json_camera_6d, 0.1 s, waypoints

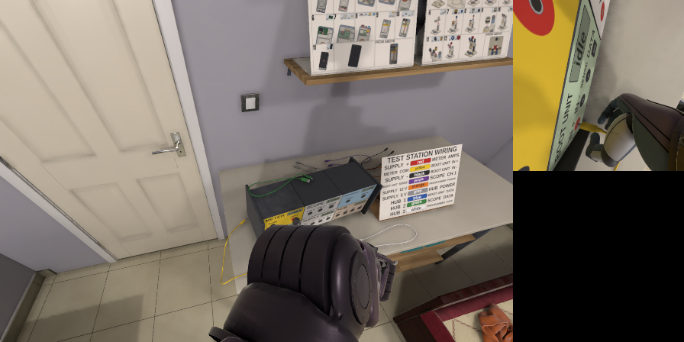R 56 303 836, -88 13 45, 43 60 67, 8, tips 14 25 91, 14 55 92, 6 36 62, -8 35 53, -19 34 48. Base. Head -65 44. Camera 1645, 0 -71 -70
{"arm": {"position": [0.056, 0.303, 0.836], "rotation": [0.184, -0.787, 0.589, 0.428, 0.603, 0.673], "gripper": 0.008, "thumb": [0.014, 0.025, 0.091], "index": [0.014, 0.055, 0.092], "middle": [0.006, 0.036, 0.062], "ring": [-0.008, 0.035, 0.053], "little": [-0.019, 0.034, 0.048]}, "base": [0.000, 0.000, 0.000], "head": [-1.134, 0.777]}

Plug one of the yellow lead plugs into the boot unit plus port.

{"arm": {"position": [0.057, 0.306, 0.835], "rotation": [0.191, -0.787, 0.587, 0.430, 0.604, 0.671], "gripper": 0.002, "thumb": [0.014, 0.029, 0.091], "index": [0.015, 0.050, 0.092], "middle": [0.006, 0.037, 0.062], "ring": [-0.008, 0.034, 0.056], "little": [-0.017, 0.033, 0.050]}, "base": [0.000, 0.000, 0.000], "head": [-1.127, 0.773]}
